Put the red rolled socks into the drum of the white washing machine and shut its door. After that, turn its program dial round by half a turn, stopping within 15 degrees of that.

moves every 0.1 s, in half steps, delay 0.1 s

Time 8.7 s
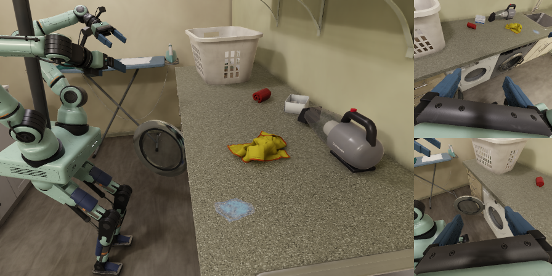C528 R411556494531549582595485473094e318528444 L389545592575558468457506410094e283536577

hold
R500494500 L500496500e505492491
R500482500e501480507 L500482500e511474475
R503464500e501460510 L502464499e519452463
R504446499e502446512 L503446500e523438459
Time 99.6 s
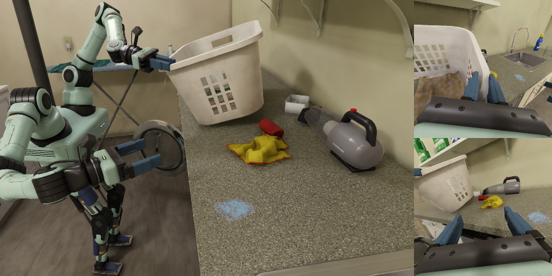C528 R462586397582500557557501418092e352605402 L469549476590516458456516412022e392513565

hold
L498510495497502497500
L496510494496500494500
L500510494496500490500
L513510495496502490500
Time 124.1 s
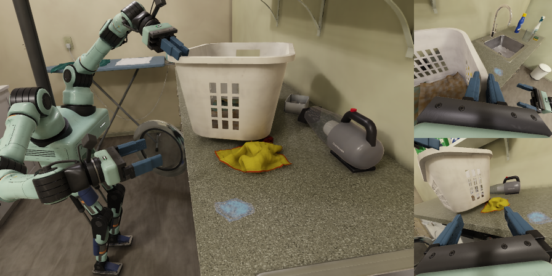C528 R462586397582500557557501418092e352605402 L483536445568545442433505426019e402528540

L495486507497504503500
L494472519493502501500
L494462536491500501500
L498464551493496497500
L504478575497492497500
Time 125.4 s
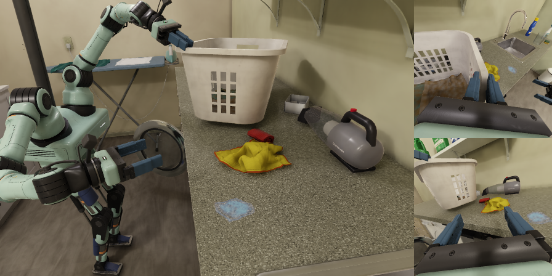C528 R462586397582500557557501418092e352605402 L486537483575544450442506419019e394515572

L517560589518484499500
L516554580516486498500
L513540564514488497500
L505528539
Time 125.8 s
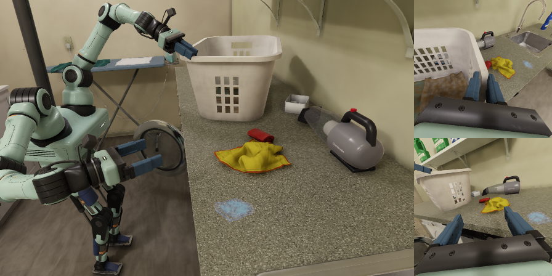C528 R462586397582500557557501418092e352605402 L488546497578546457447512416019e391513576

hold
hold
L507528509507494505500
hold
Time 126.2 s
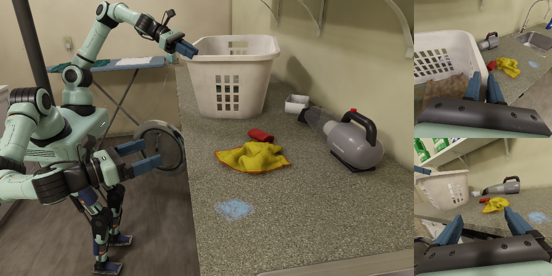C528 R461587397582500557557501418092e352605402 L488546501580544460449515415019e389512578

hold
L503522503501494509513
L500518500495496511500
L497510497494498510500
L494498493
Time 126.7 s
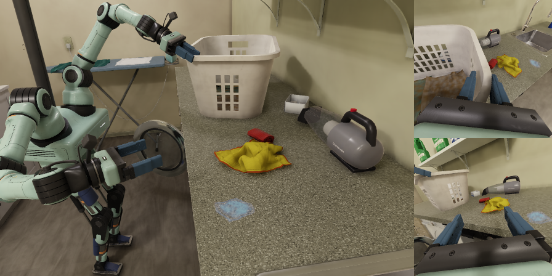C528 R462587397582500557557501418092e351605402 L488549501579547460450511414032e389513578

hold
L501504498
hold
L500502500500500500468
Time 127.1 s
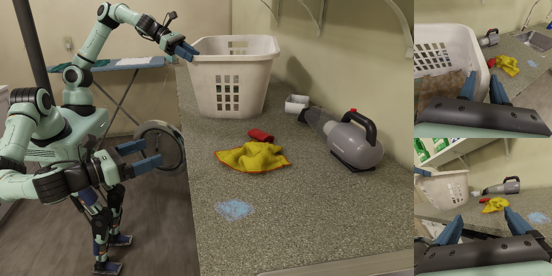C528 R462586397582500557557501418092e352605402 L488549501578548460450510414032e390513578

hold
hold
hold
hold
hold
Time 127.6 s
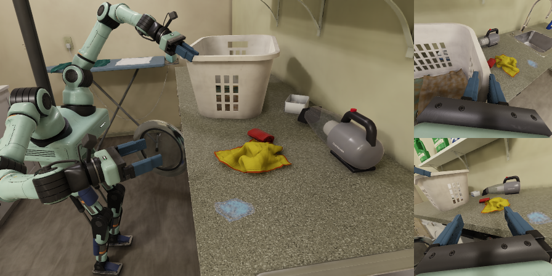C528 R462586397582500557557501418092e352605402 L488549501578548459449509414023e390513578

R501500503 L501500503
R510500513498506504500 L504500521501496498500
R521500528498512510500 L509500547501492498500
R538500548495520517500 L518500583501486498500
R550500566495524524500 L525500612502482501500
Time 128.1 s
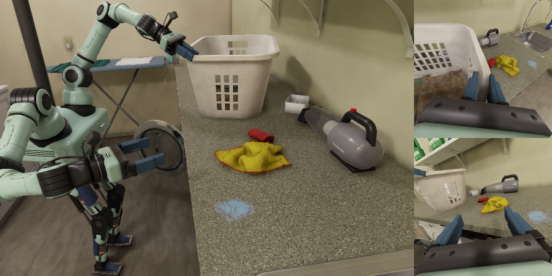C528 R465587401586505551551503414092e349604401 L489549506579547460450509414023e388512580

R557500578495530528500 L528500626502480501500
R558502580494532530497 L528498626503478499500
R553502576495530528500 L525498617503480499500
R547502569494526526500e525326493 L523498607503482499500
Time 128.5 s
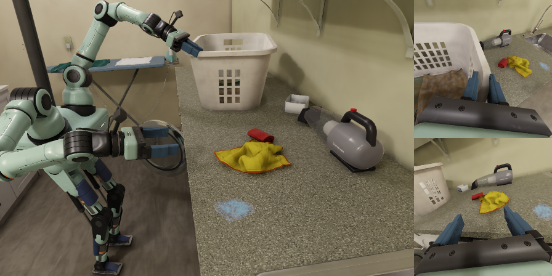C528 R476587414591523534534507406089e348586397 L493549526582547467458508409023e383511586

R542502561495524522500e537322511 L519498595504484500500
R535502551497520518500e545334527 L515498580503486499500
R530500543498518516500e546364536 L512496570503486499500
R527500539498516514500e543418531 L513496564503488499500
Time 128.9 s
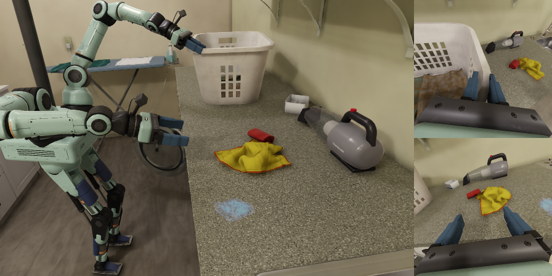C528 R482587424591534522521507402089e355557400 L496549540583547472464508407023e380510590

R528500542498518516497 L513496568504488500500
R538500555498524521500 L514496586504488500500
R548498567496528526500 L518496607504484500500
R556498579495532528500 L521498621503484499500
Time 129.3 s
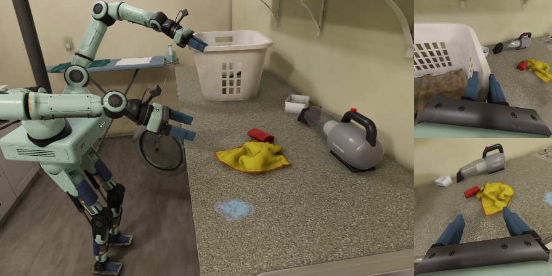C528 R487588432589544512509508401086e362553403 L497549551585547475468509406023e379511592

R557500582495534528497 L522496624503482499500
R563502584494534526500 L519498622503484499500
R572506582492534518500 L519496622503484499500
R584512578491532507500 L519498622503486499500
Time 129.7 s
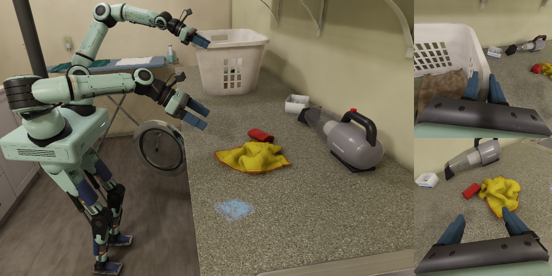C528 R500588448580559490485503401083e387550419 L501549574586548482476508403023e378514600

R594520571490528494500 L519498622503486499500
R603526560489524480500e597560601 L518498620503486499500
R609528551489520469500 L516498619503486499500
R612530544487518462500 L516498617504486500500
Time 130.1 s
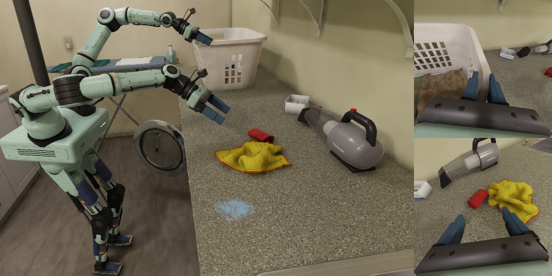C528 R518592459582551473469499405083e406559437 L505549595587548487481508402023e379520608

R607532540487516462500 L516498613504486500500
R591540531488512467500 L513498594503488499500
R570548518491508475500 L510498571503490499500
R542552502493504484500 L505498539
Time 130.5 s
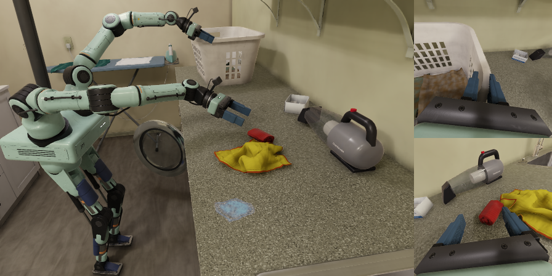C528 R535598465587532463461500408083e416572457 L507549612588548492487509401023e381526613

R521548491
R508532490
R502516494
hold
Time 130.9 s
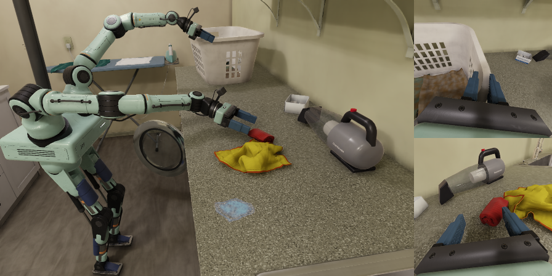C528 R538604464588528462460499408083e417577461 L508549615588548493488509401023e382527614

hold
hold
R506508492 L498498499502498501529
R512514481500498500500
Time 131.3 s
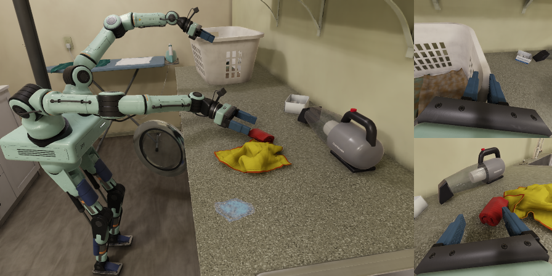C528 R538604464588529462460499408083e417577461 L508549615588548493488509401023e382527613

R517518475
R519514471501496498500 L497496501
R518510473 L487482501
R516506472 L471466501502498501531
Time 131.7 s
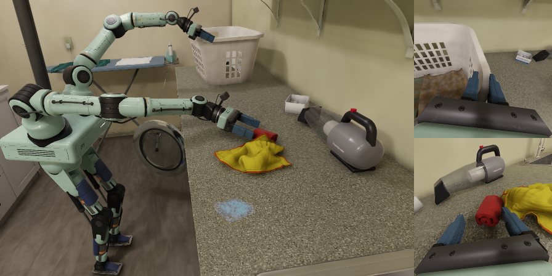C528 R541607459589528464462500407083e417580463 L507548615588547494488509401037e381527613

R515502474 L457452495
R514500476500500500478 L452452486500500504512
R511502485 L455470457499500513500
R506500492500500500461 L458496424497500523515
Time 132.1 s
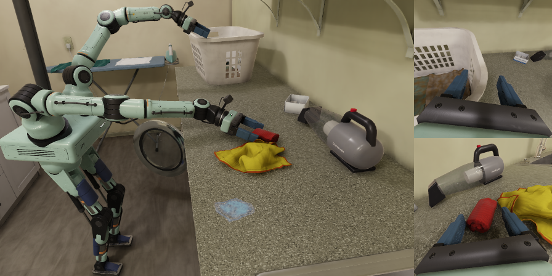C528 R544607455589528464462500407066e417582468 L500540613587549494488509401066e376522612

R501502498 L464518394494502530500
R499500497500500500490 L467532380495502533510
R499500497500500500490 L472546378496504535500
R500500500500500500490 L477558382498504536503
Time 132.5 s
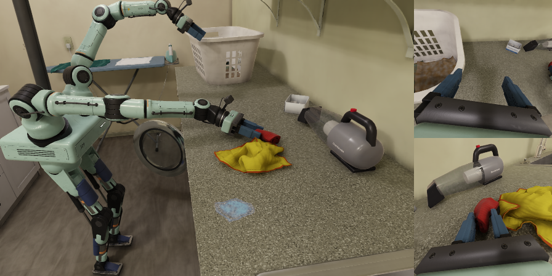C528 R544607455589528464462500407036e418582469 L493545592576565492486504401091e375515604

L484574392500506537500
R499500502 L492586399501508535500
R490502509501500503500 L498594410504510532500
R476500516 L502594421505510530500
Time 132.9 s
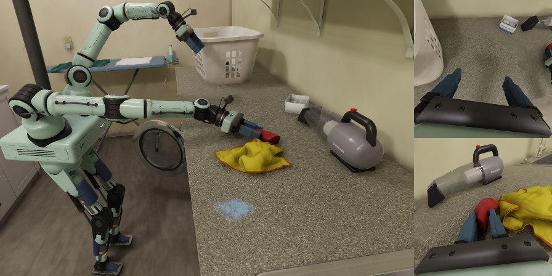C528 R544607455589528464462500407030e418582469 L491557576561578489482501402094e381517601

R465500522500500504500 L503580436505508524500
R460498524 L502560453503506519500
R459498526502500505500 L500532474
R459498526
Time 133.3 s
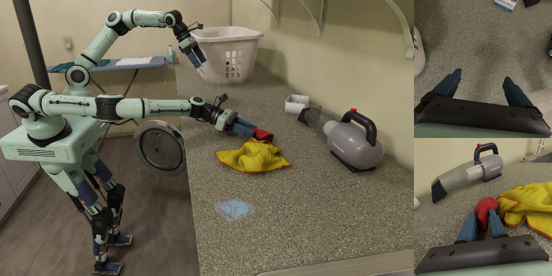C528 R538607459588530464462500407030e416578458 L491570565549587489477501403094e392523597

R463498526 L501502498
R467500523501500503500
R479500515
hold
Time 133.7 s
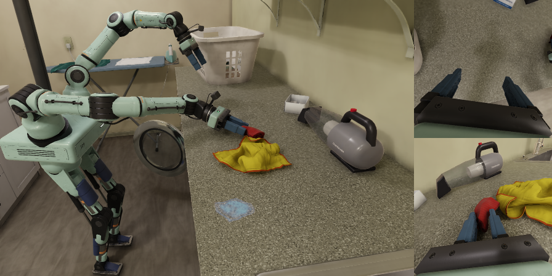C528 R531607463588532464462500407030e414575451 L491571564548587489477501403094e393523597

hold
hold
hold
hold
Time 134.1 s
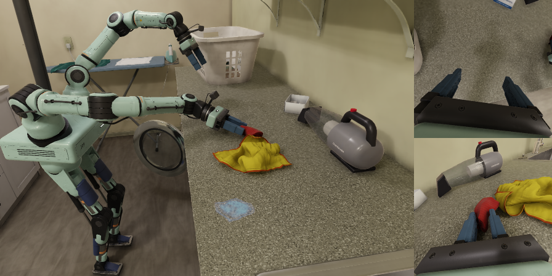C528 R530607464588532464462500407030e414574450 L492571564548587489477501403094e393523597

R501500503
L500502500
hold
hold
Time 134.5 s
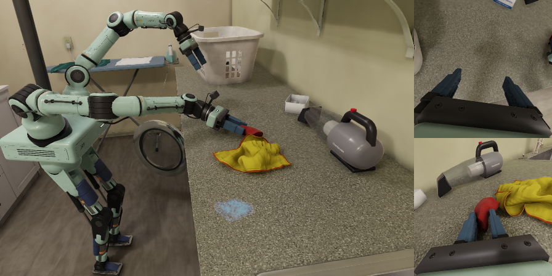C528 R531607464588532464462500407030e414574451 L492571564548587489476501403094e393523597

L501500503
hold
hold
hold
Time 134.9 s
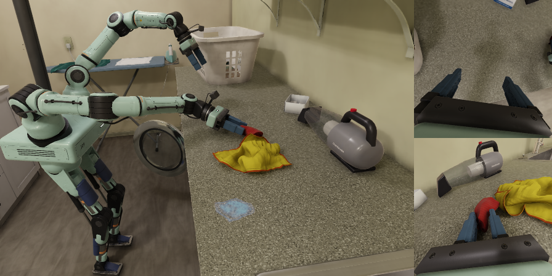C528 R531607464588532464462500407030e414574451 L492571564548587489477501403094e393523597

hold
R489490517
R475482539
R456474570500492500500
R445476592500484500500
R434484607500472500500
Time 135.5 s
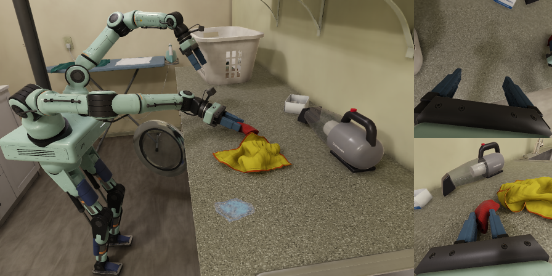C528 R526604472589532467465500406030e413570449 L492572564548587489477501403094e393524597

R430492616500462500500e485482468
R426498621500456500500e485488468
R428502622500454500500
R430502618500456500500
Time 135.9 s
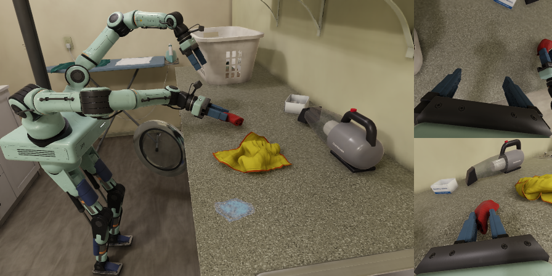C528 R515603490593532484483500401030e411568445 L492572564548587489477501403094e393524597

R435504610500460500500
R447510591500470500500
R460516570500480500500
R473522554
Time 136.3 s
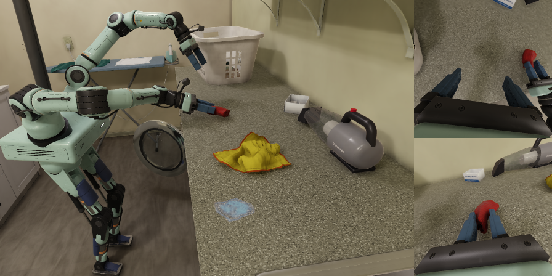C528 R502604511594532509509500400030e410567443 L492571564548587489477501403094e393524597

R481524542500496500522
R489518528
R495510511
hold
